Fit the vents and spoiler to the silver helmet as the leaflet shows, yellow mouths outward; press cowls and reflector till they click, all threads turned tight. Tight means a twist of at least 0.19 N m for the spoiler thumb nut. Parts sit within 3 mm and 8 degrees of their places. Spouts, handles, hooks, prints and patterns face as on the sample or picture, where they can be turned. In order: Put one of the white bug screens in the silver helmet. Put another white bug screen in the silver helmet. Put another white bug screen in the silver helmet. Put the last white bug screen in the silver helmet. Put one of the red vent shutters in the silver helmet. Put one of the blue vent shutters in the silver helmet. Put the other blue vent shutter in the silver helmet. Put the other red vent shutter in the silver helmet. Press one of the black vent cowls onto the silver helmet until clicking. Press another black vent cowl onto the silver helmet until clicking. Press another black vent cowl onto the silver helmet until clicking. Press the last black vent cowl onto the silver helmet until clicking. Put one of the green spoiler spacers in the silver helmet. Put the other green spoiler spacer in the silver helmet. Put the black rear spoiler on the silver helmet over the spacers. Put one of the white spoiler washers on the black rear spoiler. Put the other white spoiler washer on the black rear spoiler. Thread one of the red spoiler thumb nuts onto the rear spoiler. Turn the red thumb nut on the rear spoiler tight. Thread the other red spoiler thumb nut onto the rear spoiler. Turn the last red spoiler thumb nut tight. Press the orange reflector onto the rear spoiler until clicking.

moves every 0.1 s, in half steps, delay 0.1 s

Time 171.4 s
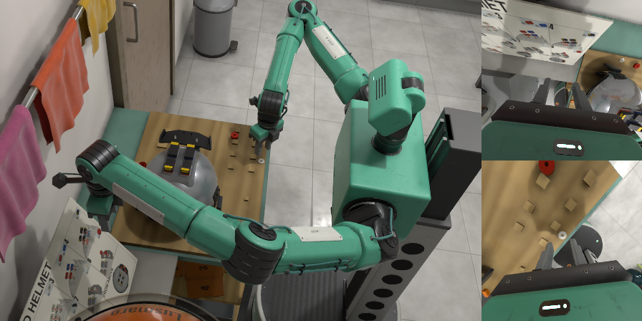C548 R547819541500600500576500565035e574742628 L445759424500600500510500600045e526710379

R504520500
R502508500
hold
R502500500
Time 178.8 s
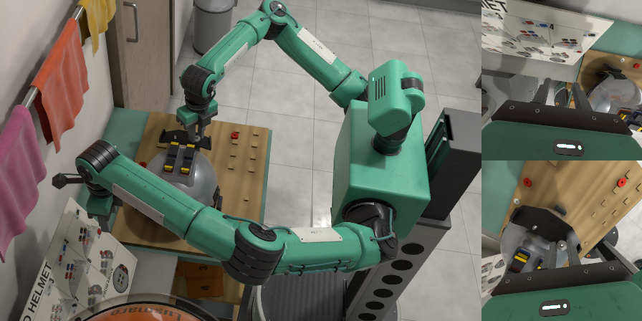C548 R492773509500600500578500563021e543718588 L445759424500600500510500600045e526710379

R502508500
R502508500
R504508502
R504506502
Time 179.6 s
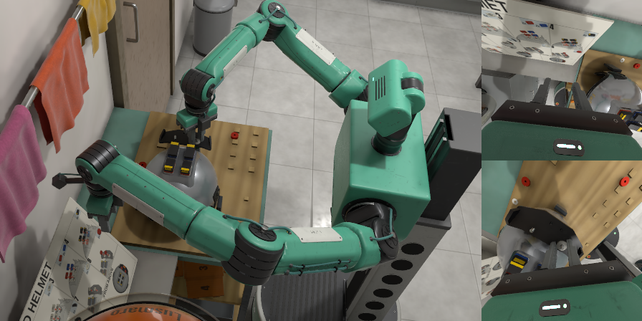C548 R492776509500600500578500563021e542720588 L445759424500600500510500600045e526710379

R502500502500500500510
R502500502500500500508
hold
hold
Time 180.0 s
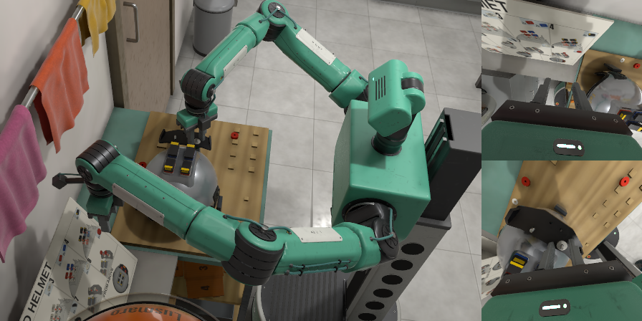C548 R492776509500600500578500563029e543720588 L445759424500600500510500600045e526710379

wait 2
R502488500
R500474500
R492458500
R476452501500500500506e497482480
R446456502500504500500e487488464
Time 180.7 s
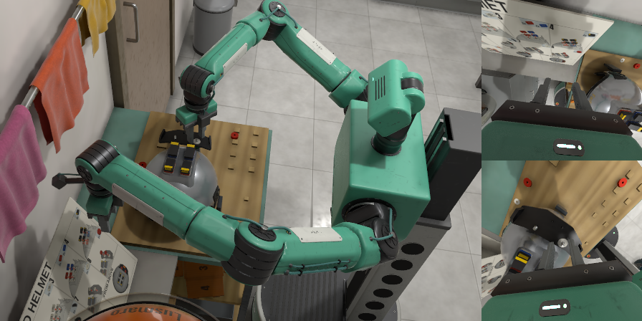C548 R490770509500600500578500563029e543717586 L445759424500600500510500600045e526709379

R416466501498510500500e474502451
R400484499494514498500e466518445
R398498499490516498500e462528443
R404514499488518498500e462538445
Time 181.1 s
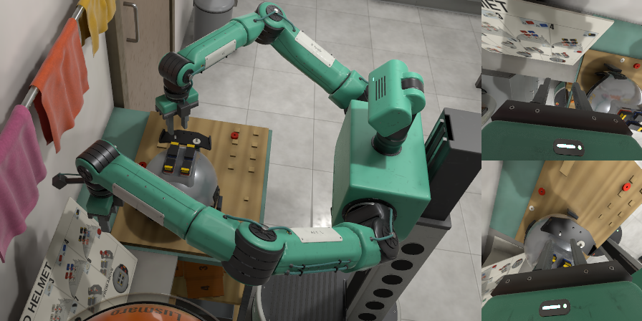C548 R473764509502600497582500557035e537719576 L445760424500600500510500600045e526710379

R410530499486520498500e462546445
R418550499484520497500
R430568496484518497500
R446582496484518497500
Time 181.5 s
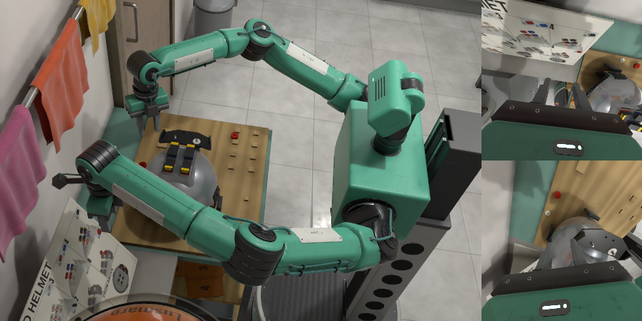C548 R454772508504599486589503545035e530729566 L445759424500600500510500600045e526710379

R458592495484518495500
R470598497484520495500
R478602497484520495500
R484602497486518494500
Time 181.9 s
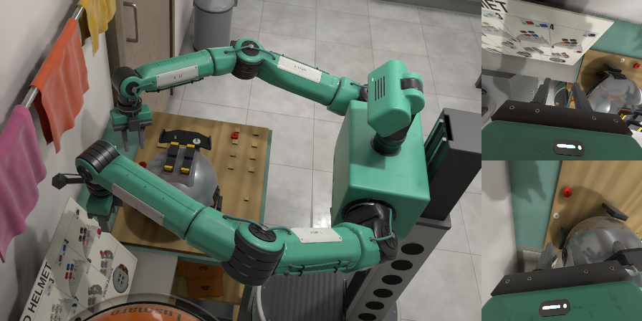C548 R445791507506596474595503532035e526744564 L445759424500600500510500600045e526710379

R488598496486516492500
R494590494490512494500
R498580494492510496500
R500564494496506498500
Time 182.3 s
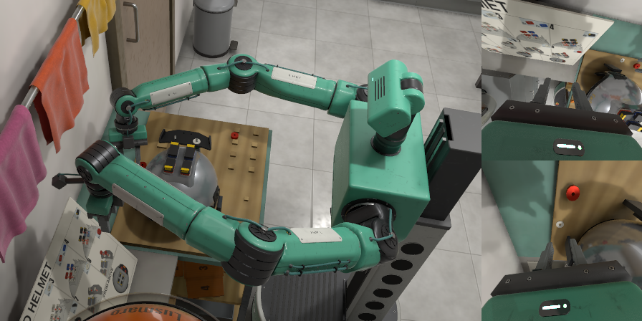C548 R442812506507593465598501522035e524757562 L445760424500600500510500600045e526710379

R502548496498504498500
R502530496
R504518498
R504506500
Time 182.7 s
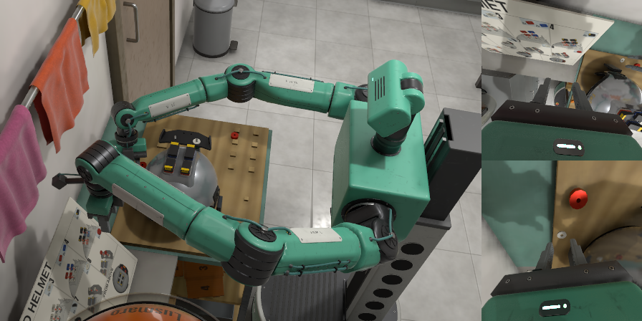C548 R442821504508593463598500519035e524761561 L445759424500600500510500600045e526710379

R504502502
hold
hold
hold
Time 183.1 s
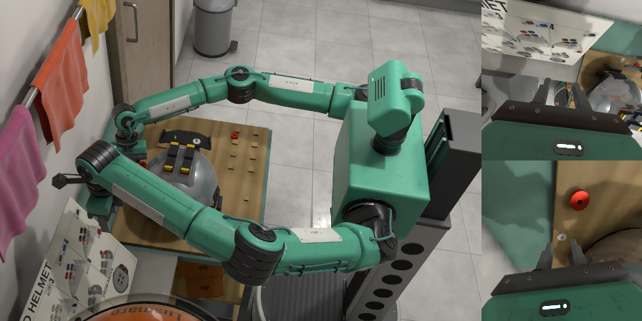C548 R442822504508593463598500519035e524762561 L445759424500600500510500600045e526710379

R506508498
R510518494
R510526494
R506524494
R504518496
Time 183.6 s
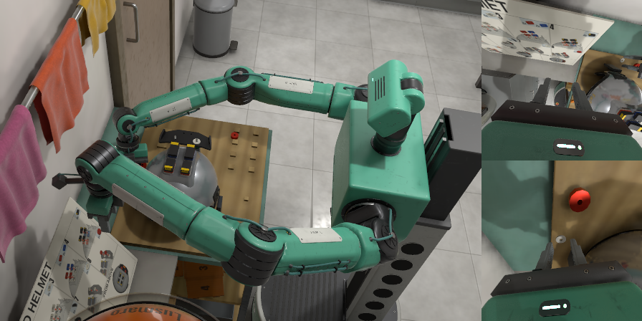C548 R443827503508593464598500519035e524764561 L445759424500600500510500600045e526710379

hold
R504504502
hold
R504504502500500500490
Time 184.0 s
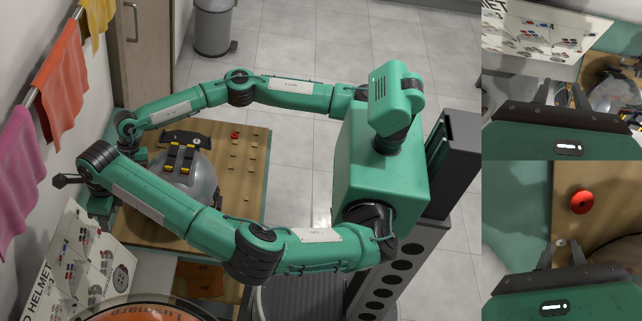C548 R443828503507593463598500519035e524765560 L445759424500600500510500600045e526710379

hold
hold
hold
R504504500500500500492
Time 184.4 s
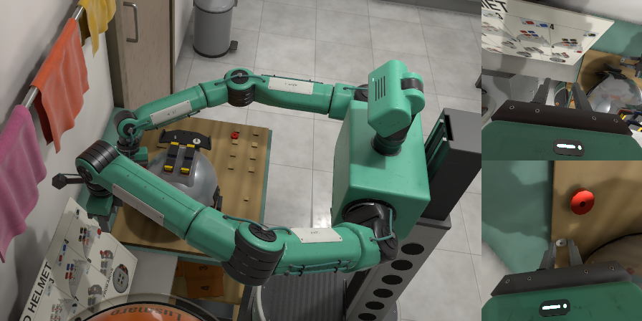C548 R443828503507593463598500519025e524765561 L445759424500600500510500600045e526710379

hold
hold
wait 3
R504492504e498492492
R504476506
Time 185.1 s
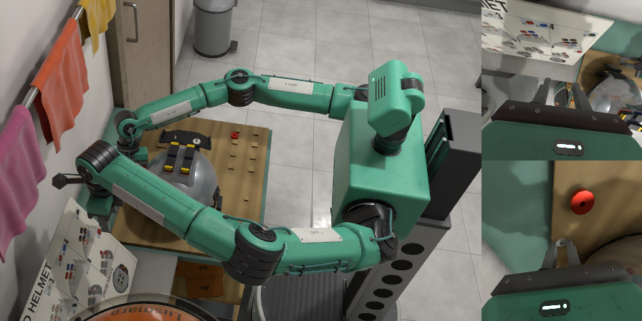C548 R443828503507593463598500519020e524764561 L445759424500600500510500600045e526709379

R502448512
R506426514
R512406514500502500500
R516394511
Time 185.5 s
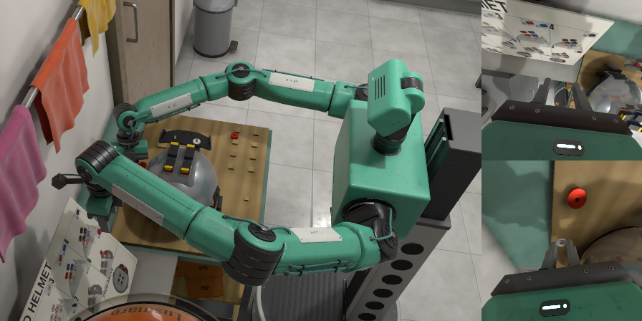C548 R443817505507593463598500519020e525756565 L445759424500600500510500600045e526709379

R520390511500502500500
R520390511
R522392511500502500500
R526394511
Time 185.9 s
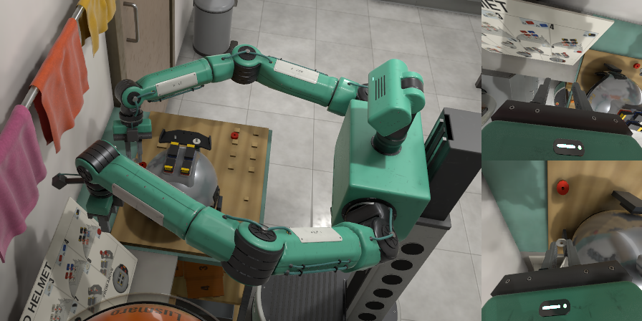C548 R447794507506593464598501518020e528744571 L445759424500600500510500600045e526709379

R534398511498502500500
R544402511e523450529
R560414510e527450537
R572428508
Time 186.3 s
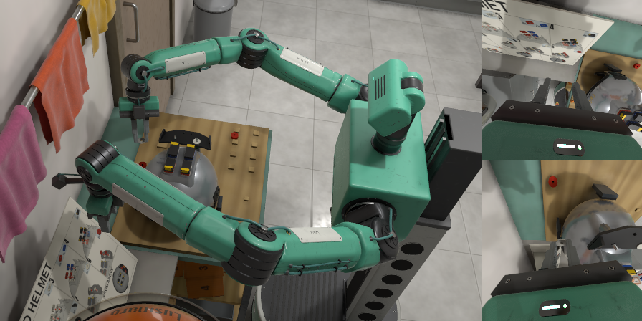C548 R454774509505593463599501516020e533732579 L445760424500600500510500600045e526710379

R578448505
R578466501
R568490500500500498500
R554506500
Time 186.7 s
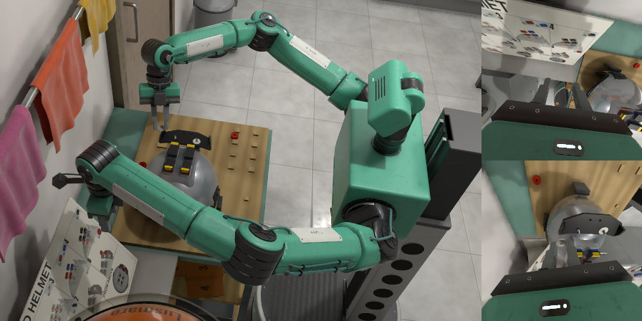C548 R470764510505593463599501516020e540727589 L445759424500600500510500600045e526710379

R534516501
R520518499
R510516500
R506512500500500500500
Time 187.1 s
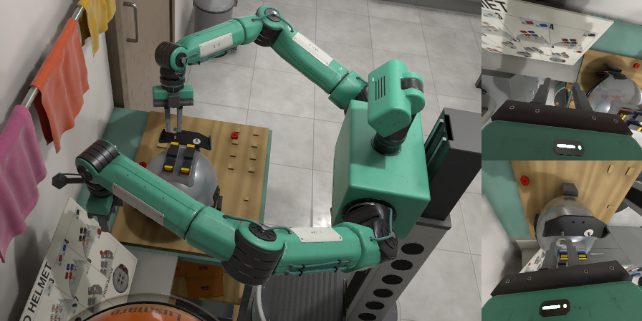C548 R476768509506593463599501516020e542729593 L445759424500600500510500600045e526710379

hold
R502502500
hold
hold
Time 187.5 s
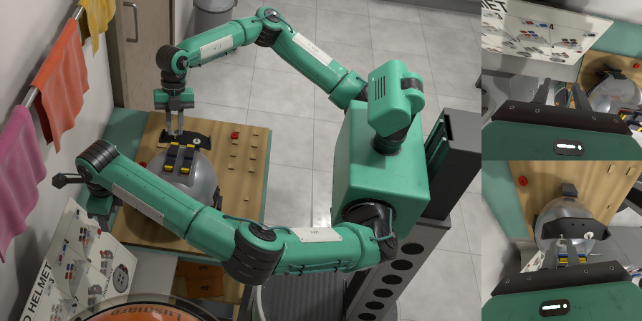C548 R476769509506593463599501516020e542729593 L445759424500600500510500600045e526710379

R502498502
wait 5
R504500500
R504504500
R504506500
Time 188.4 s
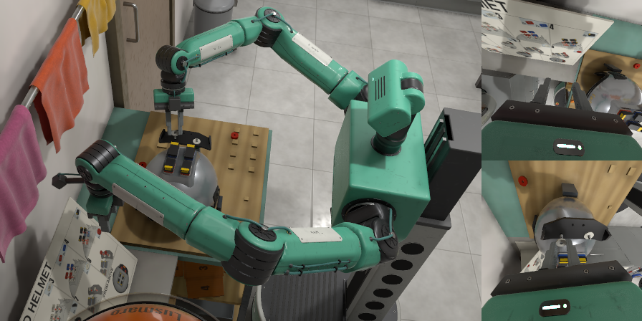C548 R476770509506593463599501516020e542730593 L445759424500600500510500600045e526710379

R504506500
R504506500
R502506502
R502508502
